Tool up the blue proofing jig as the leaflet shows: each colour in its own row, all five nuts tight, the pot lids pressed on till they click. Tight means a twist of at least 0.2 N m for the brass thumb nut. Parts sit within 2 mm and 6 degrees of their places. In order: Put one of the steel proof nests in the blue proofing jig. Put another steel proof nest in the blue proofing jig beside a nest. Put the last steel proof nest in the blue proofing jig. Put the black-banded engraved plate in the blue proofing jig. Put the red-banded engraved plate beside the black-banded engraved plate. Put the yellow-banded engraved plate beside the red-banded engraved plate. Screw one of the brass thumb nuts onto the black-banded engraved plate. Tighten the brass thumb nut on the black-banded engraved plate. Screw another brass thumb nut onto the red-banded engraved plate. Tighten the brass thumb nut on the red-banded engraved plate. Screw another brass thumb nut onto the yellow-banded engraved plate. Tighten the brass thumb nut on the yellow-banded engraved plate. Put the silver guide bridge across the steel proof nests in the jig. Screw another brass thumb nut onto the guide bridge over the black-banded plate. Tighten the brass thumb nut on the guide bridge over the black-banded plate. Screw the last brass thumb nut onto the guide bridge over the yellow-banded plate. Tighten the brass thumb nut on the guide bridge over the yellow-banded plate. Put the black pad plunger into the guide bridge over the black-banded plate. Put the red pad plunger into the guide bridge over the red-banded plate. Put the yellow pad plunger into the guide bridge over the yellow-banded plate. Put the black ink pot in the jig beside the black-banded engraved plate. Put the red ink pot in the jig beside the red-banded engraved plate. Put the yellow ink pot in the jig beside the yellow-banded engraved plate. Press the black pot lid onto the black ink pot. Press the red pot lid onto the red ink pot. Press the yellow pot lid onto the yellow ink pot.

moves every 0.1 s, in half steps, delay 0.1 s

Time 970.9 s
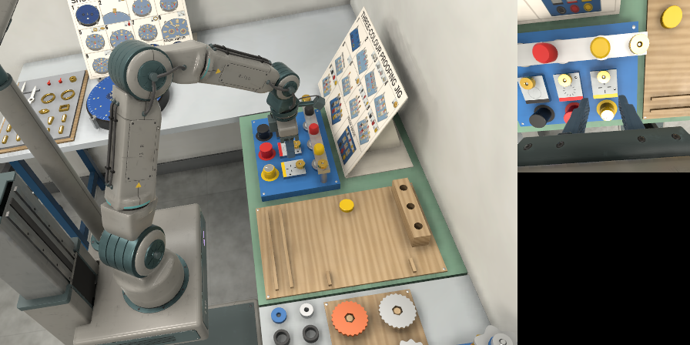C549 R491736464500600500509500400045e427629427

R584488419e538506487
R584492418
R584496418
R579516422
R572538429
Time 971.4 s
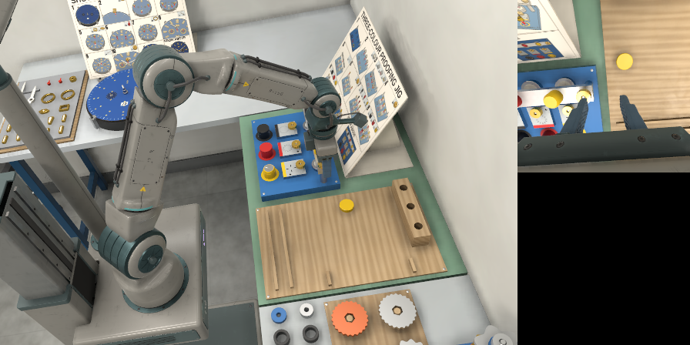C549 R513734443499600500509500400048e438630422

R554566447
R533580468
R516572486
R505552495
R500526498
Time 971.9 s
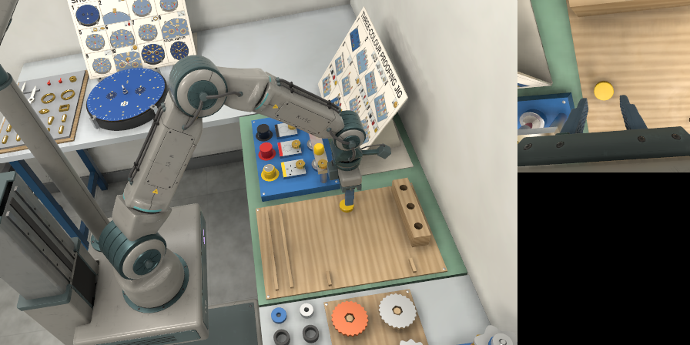C549 R523750433499600500509500400048e452639423

hold
hold
hold
hold
R500522500
R500542500
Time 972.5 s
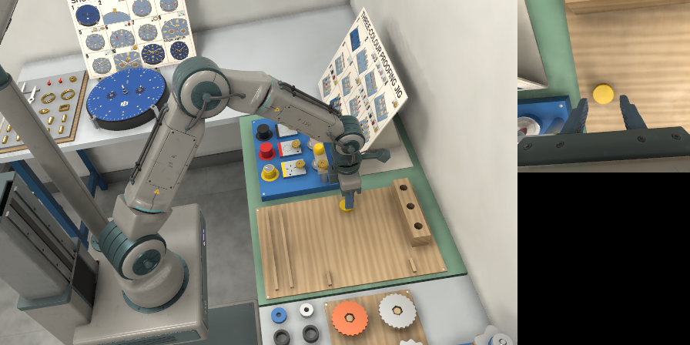C549 R523753433500600500509500400048e453640423

R498546500
R500534500
R500520500
R500508500
hold
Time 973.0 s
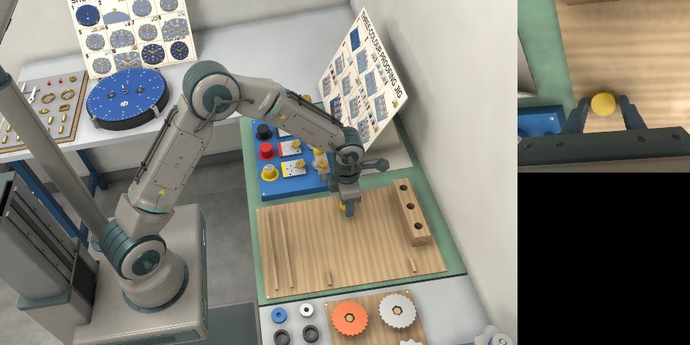C549 R523762433500600500509500400048e457644425

R498498500500500500460
R500500500500500500460
R500500500500500500490
R500500500500500500490
R500500500500500500490
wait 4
R498468500
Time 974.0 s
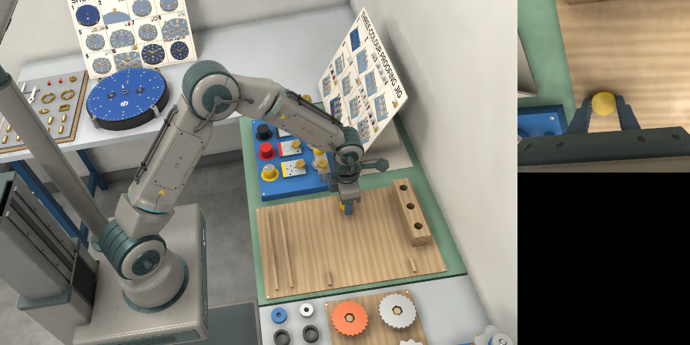C549 R523761433500600500509500400037e457644425

R496432501e467470493
R487404508
R471400518
R452410530
R430426539
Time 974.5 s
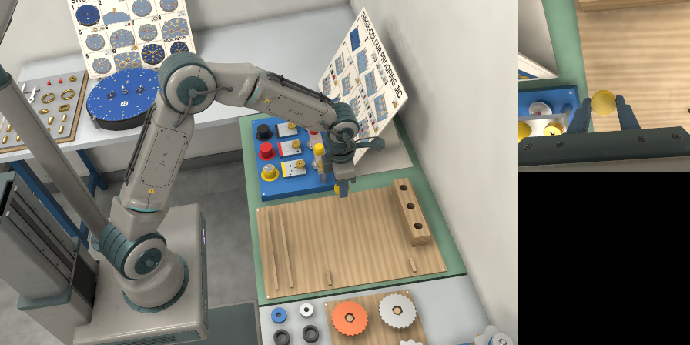C549 R519742436500600500509500400037e448636422

R414452551
R407472558
R403490560
R403504560
R405522558
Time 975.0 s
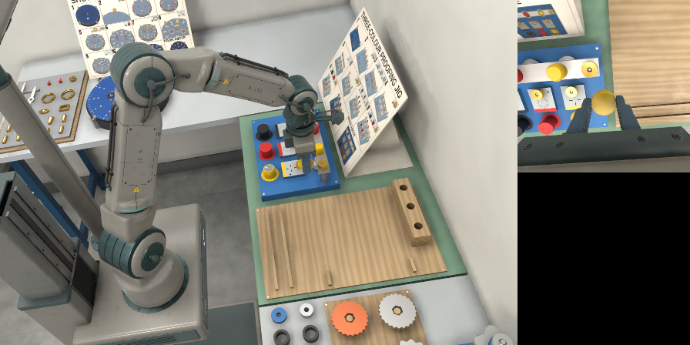C549 R496733450500600499509499400037e430626419

R410536556
R419550550
R432556541e481512534
R452552528
R471538518
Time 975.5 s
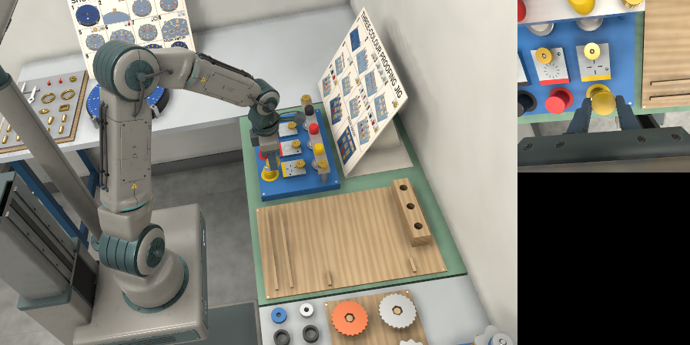C549 R475744462500600499509499400037e422626424

R487520508
hold
hold
hold
hold
R500506500
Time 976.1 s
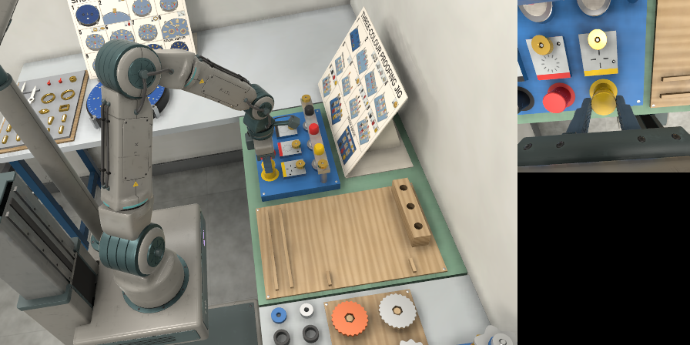C549 R473748464500600499509499400037e422627427

R500512500
R500514500
R500512500
R500512498
R500512498
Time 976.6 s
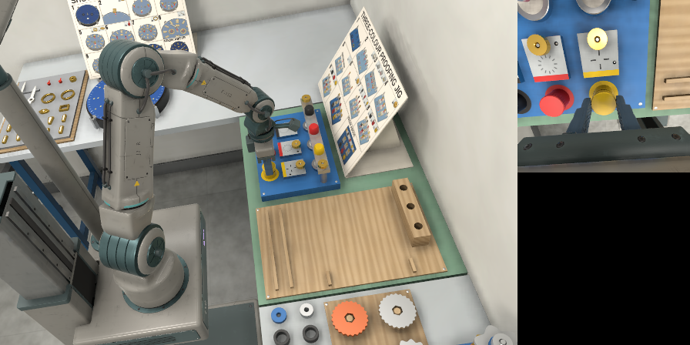C549 R473751464500600499509499400037e423628429

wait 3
R500506500
R500508500
R500510500
R500512500
hold
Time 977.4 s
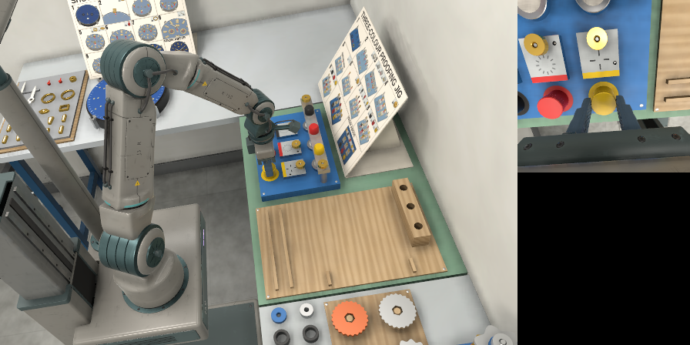C549 R473752464500600500509500400037e423629429

hold
R500506498
R500500498
R500494498
R500490500
R500490500
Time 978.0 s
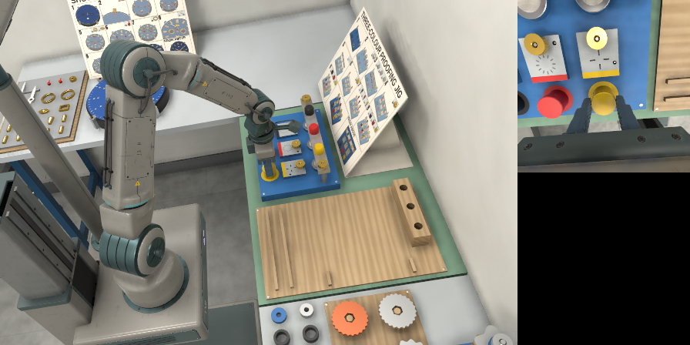C549 R473751464500600500509500400037e423629429

hold
hold
hold
R500504500
R500506500
R500508500
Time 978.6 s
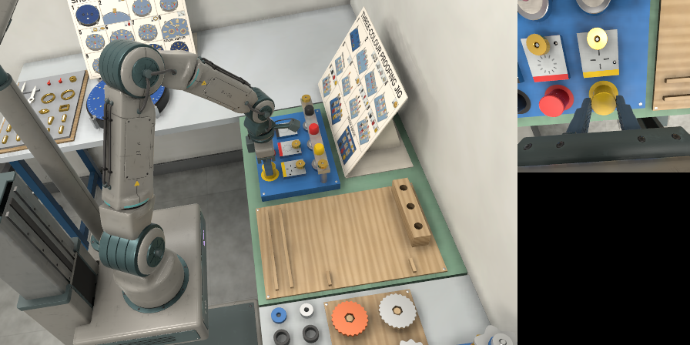C549 R473751464500600499509499400037e423628429

R500508498
hold
hold
R500502500500500500510
R500502500500500500507
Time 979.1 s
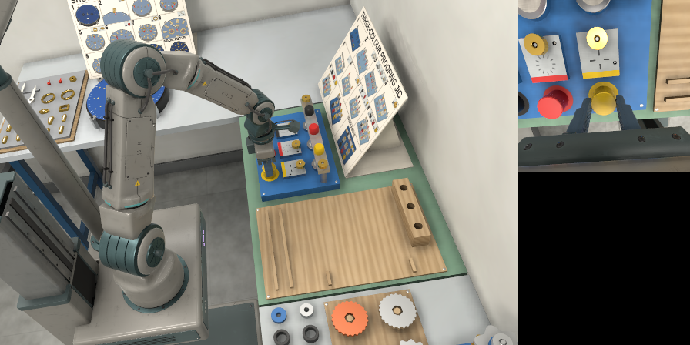C549 R473752464500600500509500400037e423629429

hold
hold
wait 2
R500472498
R500442498500500500536
R497420494
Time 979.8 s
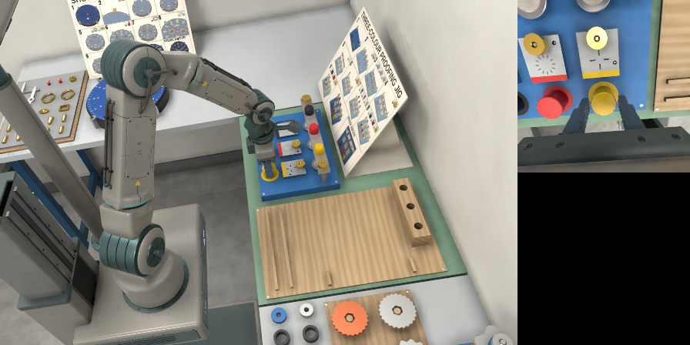C549 R473750464500600500509500400044e423628428

R493416489
R487416478
R480420467
R477426463
R479434465
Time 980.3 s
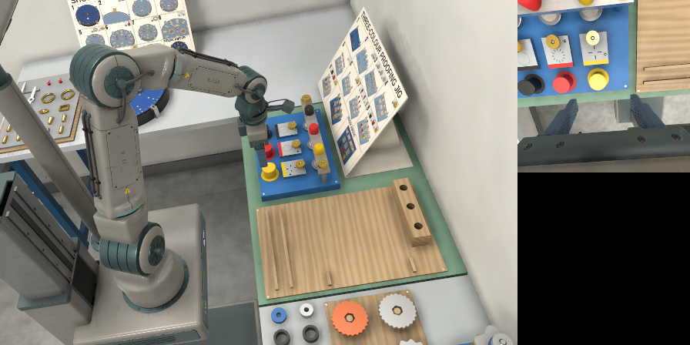C549 R470729460500600500509500400080e415620412

R484450472
R489466478
R493482489
hold
hold
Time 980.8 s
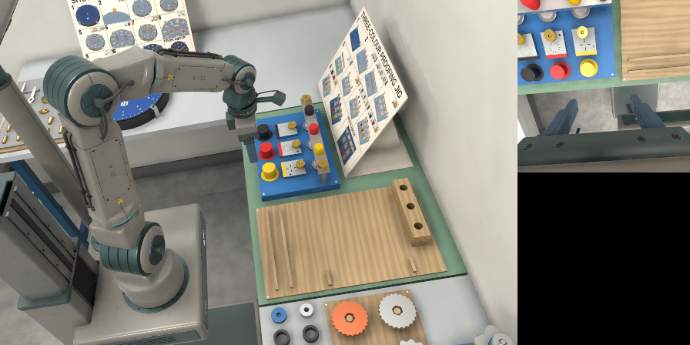C549 R466717453500600500509500400080e411616399

hold
hold
hold
hold
hold
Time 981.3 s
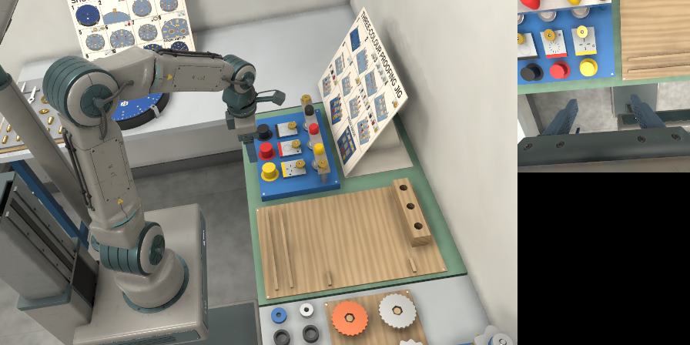C549 R466717454500600500509500400080e411616399

hold
hold
hold
hold
hold
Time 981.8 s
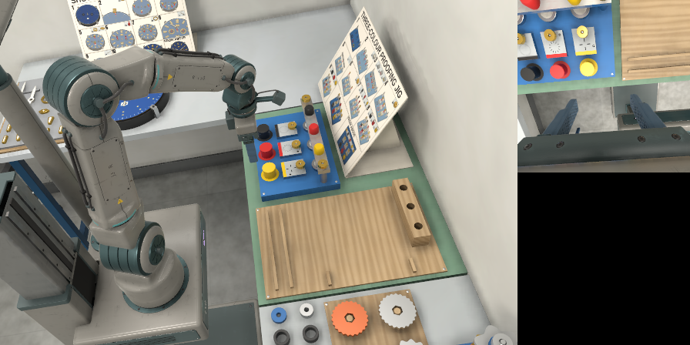C549 R466717454500600500509500400080e411616399

done
